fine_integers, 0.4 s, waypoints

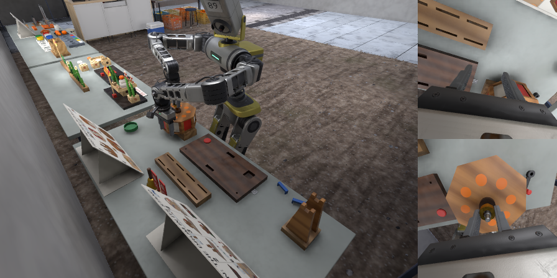R 328 -48 173, -1 0 -100, 25 -97 -1, 31. L 440 130 151, 0 -1 -100, 34 -94 1, 66. Base. Camera 623 1008 800, -33 -70 -63, -90 43 -1
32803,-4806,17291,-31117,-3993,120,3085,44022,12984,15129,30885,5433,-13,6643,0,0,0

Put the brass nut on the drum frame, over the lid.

32803,-4818,16209,-31117,-3992,123,2100,44020,12984,15129,30885,5433,-13,6643,-1,-4,-1
